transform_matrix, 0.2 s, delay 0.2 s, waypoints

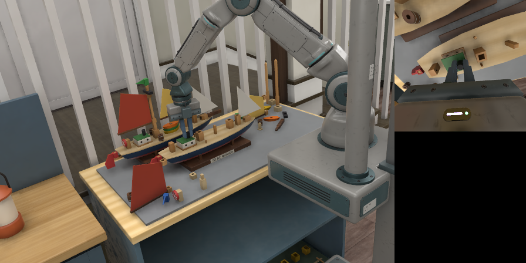R 526 272 125, 0 0 -100, -27 -96 0, 13. Base. Camera -566 868 703, 78 -46 -42, -55 -82 -13
matrix: 0.964 -0.266 -0.003 0.526 -0.266 -0.964 -0.001 0.272 -0.003 0.002 -1.000 0.125; gripper: 0.013
base: 0.000 0.000 0.000

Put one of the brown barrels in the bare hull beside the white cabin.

matrix: 0.963 -0.268 -0.007 0.525 -0.268 -0.963 -0.003 0.271 -0.006 0.005 -1.000 0.125; gripper: 0.022
